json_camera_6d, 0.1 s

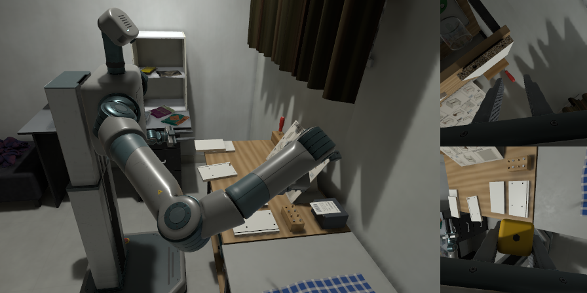R 186 117 853, -12 46 88, -3 88 -46, 42. L -181 -70 1748, 90 -6 43, -28 -84 46, 40. Base. Camera 909, 4 -87 -50
{"right": {"position": [0.186, 0.117, 0.853], "rotation": [0.993, 0.082, 0.089, -0.032, 0.885, -0.465], "gripper": 0.042}, "left": {"position": [-0.181, -0.070, 1.748], "rotation": [-0.339, 0.534, 0.774, -0.276, -0.843, 0.461], "gripper": 0.040}, "base": [0.000, 0.000, 0.000]}

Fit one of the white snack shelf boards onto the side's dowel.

{"right": {"position": [0.186, 0.116, 0.852], "rotation": [0.993, 0.083, 0.089, -0.032, 0.885, -0.465], "gripper": 0.032}, "left": {"position": [-0.202, -0.060, 1.748], "rotation": [-0.343, 0.225, 0.912, -0.177, -0.969, 0.172], "gripper": 0.040}, "base": [0.000, 0.000, 0.000]}
